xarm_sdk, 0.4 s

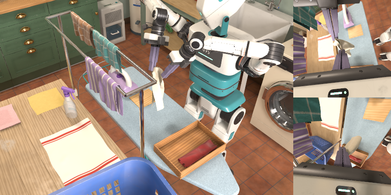R 464 -74 1230, 43 27 -86, -90 8 -43, 2. L 449 2 1226, 24 -48 -84, -94 9 -32, 2. Base. Camera 1276 843 2102, -49 -58 -66, -76 65 -1
right.set_servo_cartesian([464.0, -74.0, 1230.4, -153.7, 16.2, -87.2])
right.set_gripper_position(14)
left.set_servo_cartesian([449.4, 2.3, 1226.1, -159.3, -25.6, -104.4])
left.set_gripper_position(14)
base.move(0.0, 0.0, 0.0)

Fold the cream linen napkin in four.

right.set_servo_cartesian([463.9, -74.2, 1230.4, -153.7, 16.2, -87.1])
right.set_gripper_position(21)
left.set_servo_cartesian([465.4, 8.9, 1228.4, -154.2, -20.4, -104.5])
left.set_gripper_position(20)
base.move(-0.1, 0.0, 0.0)
